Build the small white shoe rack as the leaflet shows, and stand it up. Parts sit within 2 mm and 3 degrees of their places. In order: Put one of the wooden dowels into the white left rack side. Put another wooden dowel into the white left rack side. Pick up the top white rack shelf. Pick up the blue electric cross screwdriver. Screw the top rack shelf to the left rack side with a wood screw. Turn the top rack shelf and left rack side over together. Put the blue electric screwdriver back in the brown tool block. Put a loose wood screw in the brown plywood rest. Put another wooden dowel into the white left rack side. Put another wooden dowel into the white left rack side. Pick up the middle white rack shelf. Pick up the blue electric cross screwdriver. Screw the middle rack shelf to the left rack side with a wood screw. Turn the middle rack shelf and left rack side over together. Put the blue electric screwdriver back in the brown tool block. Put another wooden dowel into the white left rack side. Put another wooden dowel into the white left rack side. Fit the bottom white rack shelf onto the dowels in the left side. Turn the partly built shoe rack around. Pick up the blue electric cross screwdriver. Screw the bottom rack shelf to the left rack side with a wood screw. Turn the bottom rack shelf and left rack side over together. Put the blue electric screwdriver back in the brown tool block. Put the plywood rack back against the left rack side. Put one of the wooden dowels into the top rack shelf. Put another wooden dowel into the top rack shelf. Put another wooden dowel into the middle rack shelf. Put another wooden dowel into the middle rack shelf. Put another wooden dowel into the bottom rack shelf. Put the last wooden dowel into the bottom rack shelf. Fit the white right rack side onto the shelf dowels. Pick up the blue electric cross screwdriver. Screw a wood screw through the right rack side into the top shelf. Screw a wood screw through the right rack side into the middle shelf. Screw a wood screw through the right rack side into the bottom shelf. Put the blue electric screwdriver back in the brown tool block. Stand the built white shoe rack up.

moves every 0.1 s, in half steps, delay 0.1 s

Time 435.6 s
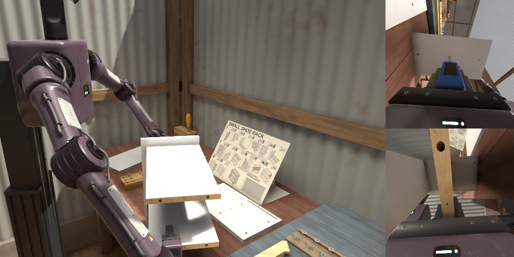C518 R483639429486500599500600501016e435571399 L476638539516500401500400500042e410572617

L499498480
L500496474
L502494467
L501494465
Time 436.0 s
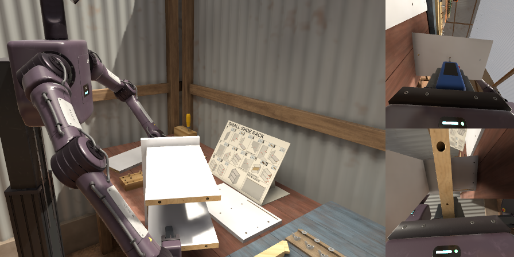C518 R483639427487500599500600500016e435571399 L476639537516501401501400499042e411572616

L499494466
L497494466
L497494464
hold
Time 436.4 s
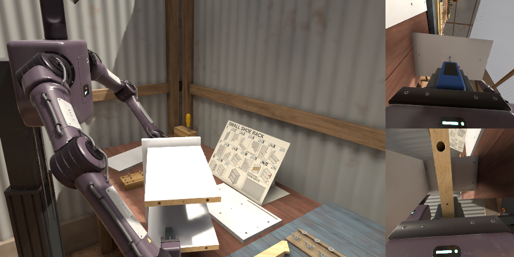C518 R483639426487500599500600500016e435571399 L477639536517501401500400500042e411572616

hold
hold
hold
L498494470
